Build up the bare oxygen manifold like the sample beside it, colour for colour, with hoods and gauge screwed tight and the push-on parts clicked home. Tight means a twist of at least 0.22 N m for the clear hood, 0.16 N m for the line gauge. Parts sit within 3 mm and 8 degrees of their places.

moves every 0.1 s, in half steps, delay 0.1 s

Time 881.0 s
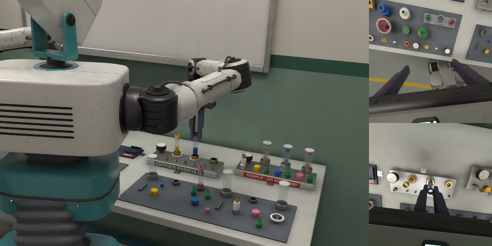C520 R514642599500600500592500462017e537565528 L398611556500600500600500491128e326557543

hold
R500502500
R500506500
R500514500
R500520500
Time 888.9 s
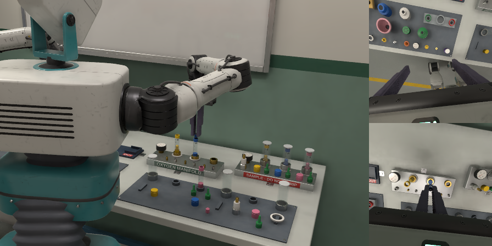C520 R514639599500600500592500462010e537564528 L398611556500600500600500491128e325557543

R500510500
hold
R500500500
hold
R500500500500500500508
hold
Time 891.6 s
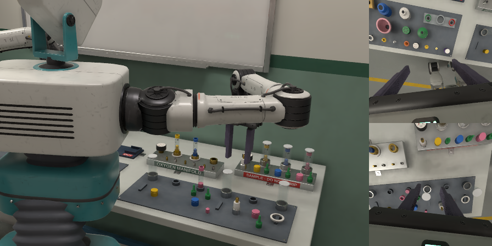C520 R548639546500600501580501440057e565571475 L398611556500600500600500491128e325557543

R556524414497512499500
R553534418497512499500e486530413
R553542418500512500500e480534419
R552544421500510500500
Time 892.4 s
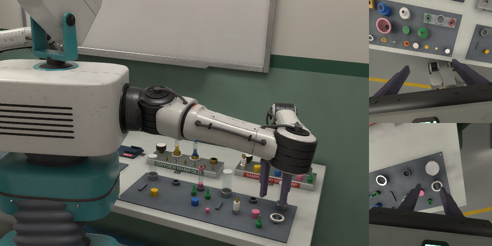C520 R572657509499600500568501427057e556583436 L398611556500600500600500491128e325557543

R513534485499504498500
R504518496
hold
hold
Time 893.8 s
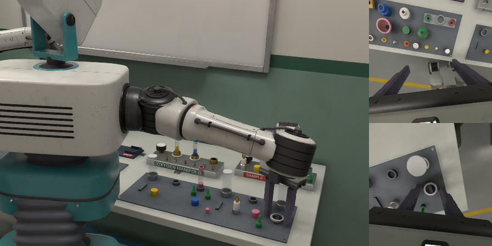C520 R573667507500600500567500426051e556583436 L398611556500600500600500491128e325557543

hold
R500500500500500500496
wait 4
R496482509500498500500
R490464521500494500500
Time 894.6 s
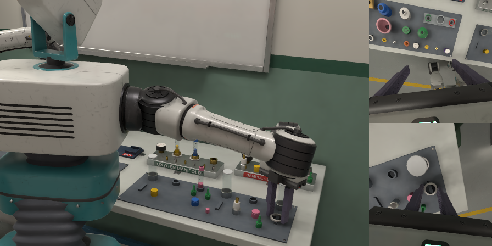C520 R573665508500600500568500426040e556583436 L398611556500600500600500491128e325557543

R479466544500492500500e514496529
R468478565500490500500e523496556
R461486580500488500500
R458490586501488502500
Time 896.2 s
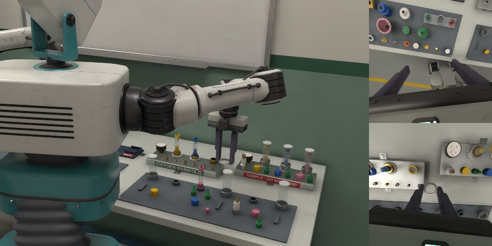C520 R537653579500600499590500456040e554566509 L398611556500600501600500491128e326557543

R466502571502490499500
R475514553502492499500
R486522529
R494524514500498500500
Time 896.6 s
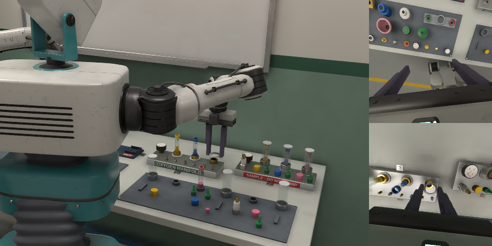C520 R531656591500600500592500461040e545568521 L398611556500600500600500491128e326557543

R500516504
hold
hold
hold
hold
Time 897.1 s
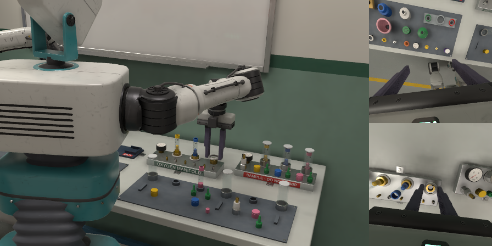C520 R531658592500600499592500462040e545569521 L398611556500600500600500491128e325557543

R500504500
R500508500
R500514500e496496502
R500518500e498502501
R500518500e499506498
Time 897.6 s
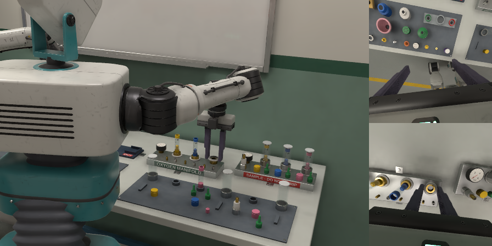C520 R531660592500600499592500462040e544569522 L398611556500600500600500491128e325557543

R500520500
R500512500
hold
hold
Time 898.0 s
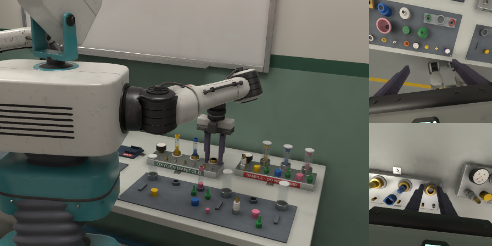C520 R531663592500600499592500462040e544570523 L398611556500600500600500491128e325557543

hold
hold
R500502500500500500510
R500502500500500500508
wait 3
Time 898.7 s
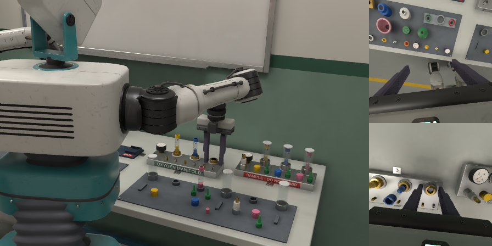C520 R531663592500600500592500462048e544570522 L398611556500600500600500491128e325557543

hold
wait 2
R499476498
R496452493500500500490
R493444477
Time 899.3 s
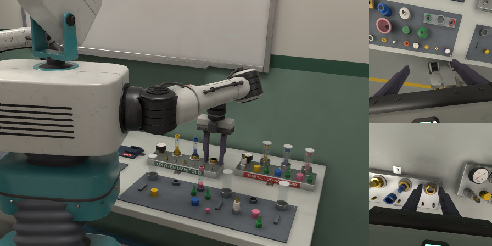C520 R531662591500600499592500462048e544570522 L398611556500600500600500491128e325557543

R488450457
R481458436
R473464419
R472466411
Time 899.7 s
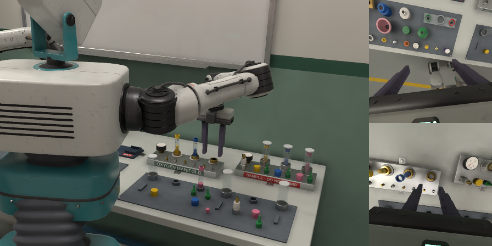C520 R528650582500600500592500462048e551564513 L398611556500600500600500491128e325557543

R473466409e532488435
R472468411e530492434
R473472415e524500441
R477482427
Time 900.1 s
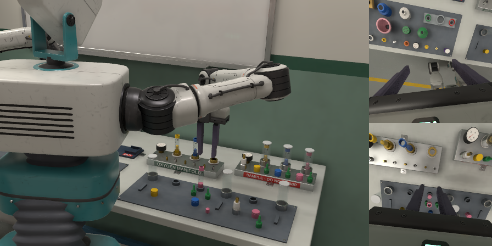C520 R522643563500600501592500462037e558562498 L398611556500600500600500491128e325557543

R481496444
R489512465
R496520482
R498516492
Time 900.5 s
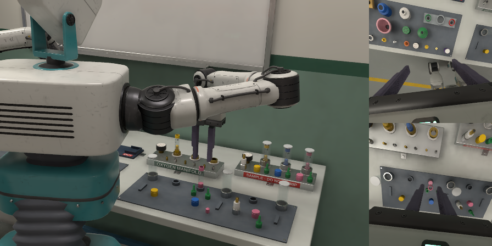C520 R518641550500600500592500462037e562563490 L398611556500600500600500491128e325557543

hold
hold
hold
R500518500
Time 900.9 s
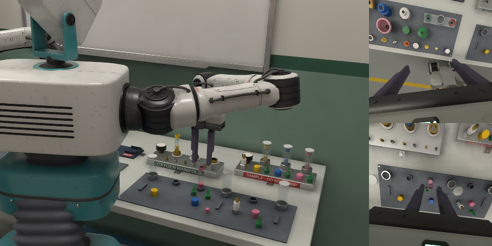C520 R518643549500600500592500462037e562564490 L398611556500600500600500491128e325557543

R500536500
R500540500
R500534500
R498520501
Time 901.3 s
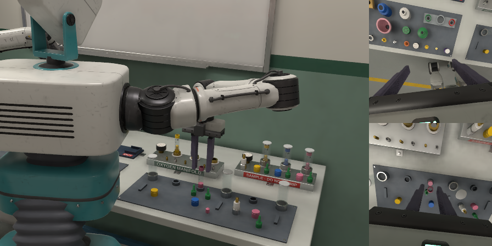C520 R518650549500600499592500462037e561565491 L398611556500600500600500491128e325557543

R500508500
R501502502
hold
hold
R500500500500498500476
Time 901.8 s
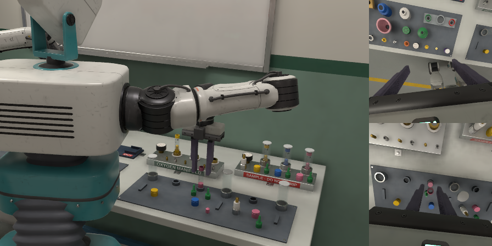C520 R518652550500600499592500462037e561566492 L398611556500600500600500491128e325557543

hold
hold
hold
hold
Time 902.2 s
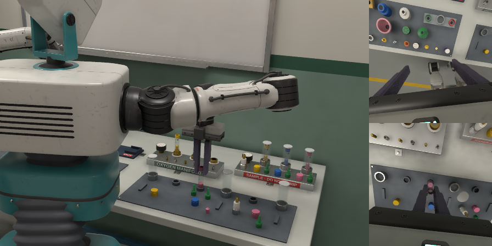C520 R518652550500600499593500462017e561566492 L398611556500600500600500491128e325557543

hold
R500478504500502500495
R503458510
R510454529
R515462548e490478525
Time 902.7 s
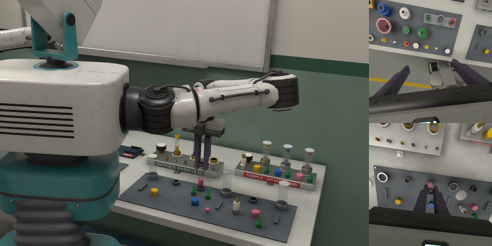C520 R518648551500600500592500462017e561565491 L398611556500600500600500491128e325557543

R520472568e484476539
R526478583e477480552
R528482589e472482556
R528482589
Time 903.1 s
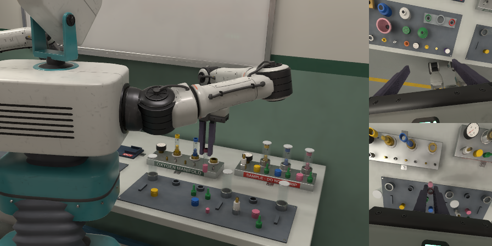C520 R523641565500600499592500462017e558561500 L398611556500600500600500491128e325557543

R528484589
R527488585
R523500569
R516512550
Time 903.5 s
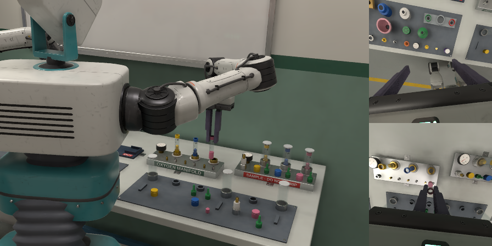C520 R529637584499600499592500462017e550559514 L398611556500600500600500491128e326557543

R511522530
R505524515
R503516505
hold
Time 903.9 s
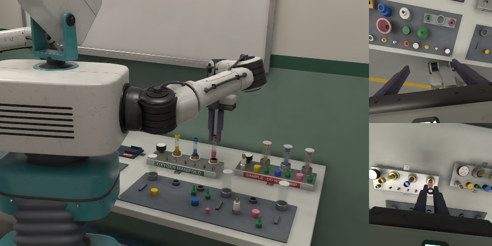C520 R531642592500600499592500462017e545562520 L398611556500600500600500491128e326557543

hold
R500502500
R500506500
R500514500
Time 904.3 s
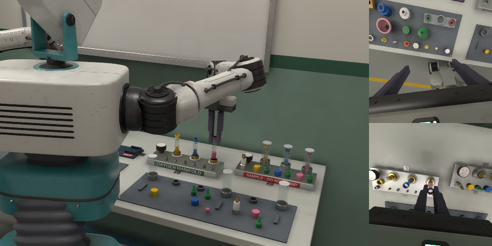C520 R531643592500600500592500462017e545562520 L398611556500600500600500491128e325557543

R500520500
R499522498
R499520498
R500512500
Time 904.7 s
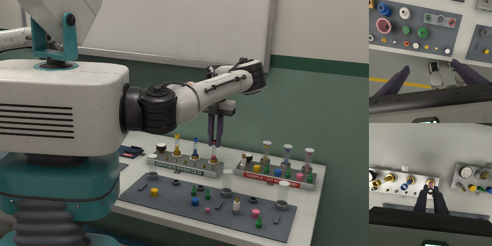C520 R531646592500600500592500462017e545563520 L398611556500600500600500491128e325557543

hold
hold
R500502500500500500510
hold
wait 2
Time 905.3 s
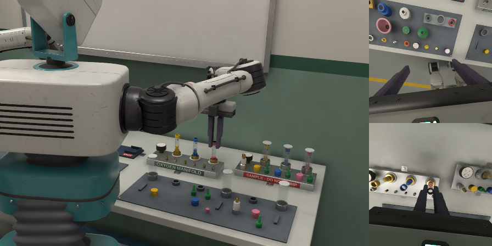C520 R531647592500600499592500462017e545564520 L398611556500600500600500491128e325557543

hold
hold
hold
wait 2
R499474498
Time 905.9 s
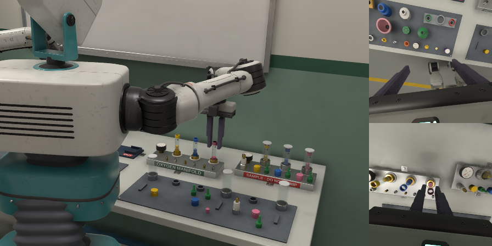C520 R531647592500600499592500462027e545564520 L398611556500600500600500491128e325557543

R499450494500500500504
R497448481
R497462463e522478464
R493480436e534482447
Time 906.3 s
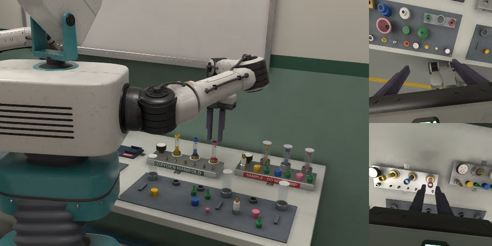C520 R531638588500600500592500462031e548560515 L398611556500600500600500491128e325557543

R490496413
R489506401
R488510399
R488510399
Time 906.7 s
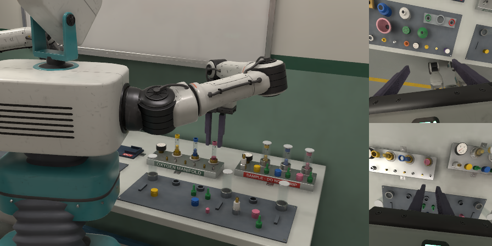C520 R528638567500600500592500462031e558561499 L398611556500600500600500491128e325557543

R489510396
R489510396
R490514398
R490526402
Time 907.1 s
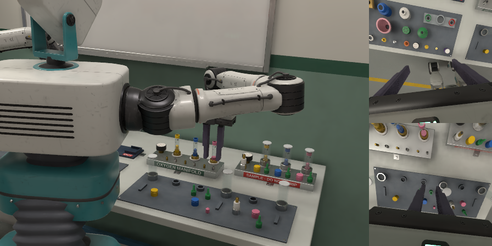C520 R526640547500600500592500462031e563566484 L398611556500600500600500491128e325557543

R489538405
R490546407
R490548411e494540416
R490552422
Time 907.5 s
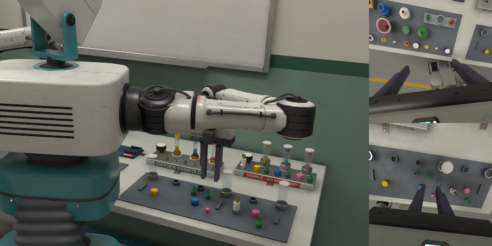C520 R523648526500600500592500462031e565574466 L398611556500600500600500491128e325557543

R491554437
R496546460
R500534482
R500518496500500500500
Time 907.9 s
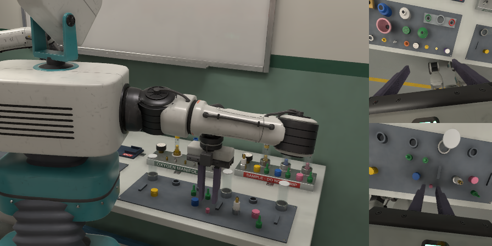C520 R522660514500600500592500462031e563579453 L398611556500600500600500491128e325557543

R500506500
hold
hold
R500510500e503490505
R499520498e503488510
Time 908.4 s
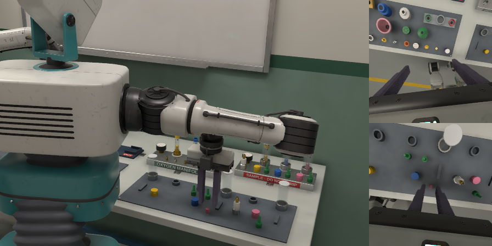C520 R522660514500600500592500462031e563579453 L398611556500600500600500491128e326557543

R500524500e504488509
R500522500
R500514500
R500506500
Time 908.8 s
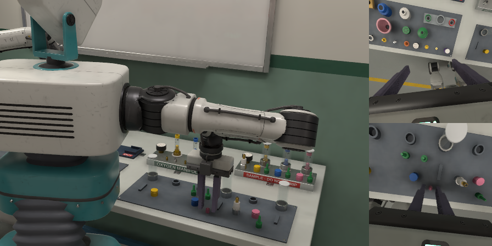C520 R522665514500600500592500462031e563577455 L398611556500600500600500491128e325557543

R500502500
hold
R500500500500500500478
hold
hold
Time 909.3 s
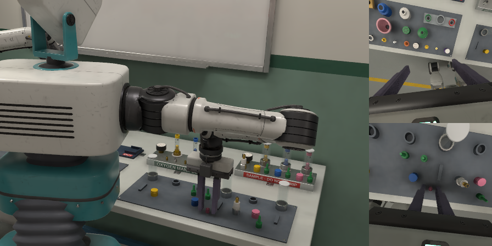C520 R522666514500600500592500462031e563577455 L398611556500600500600500491128e325557543

hold
hold
hold
R500478509500498500497
R502456521
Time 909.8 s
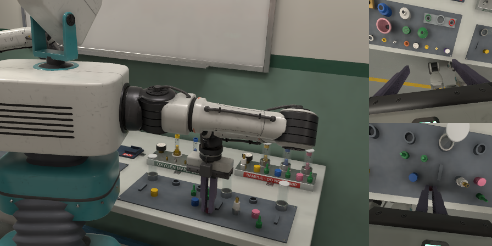C520 R522666514500600500592500462011e563577455 L398611556500600500600500491128e325557543

R506448544500500500500
R509450567
R511454580
R510458587
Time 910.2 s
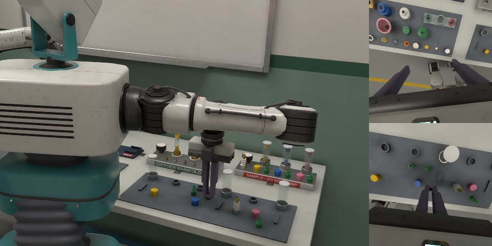C520 R523654526500600500593500462010e565574466 L398611556500600500600500491128e325557543

R510464591
R510468593
R512472592
R511472590e486472570
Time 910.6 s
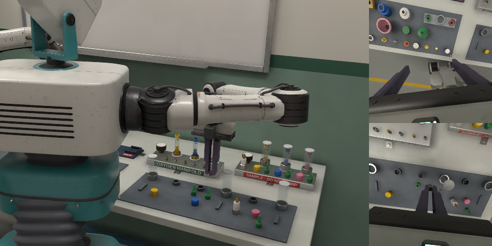C520 R525647543500600500593500462010e564570480 L398611556500600500600500491128e325557543

R510472591e478468573
R510470593
R512470592
R512472592
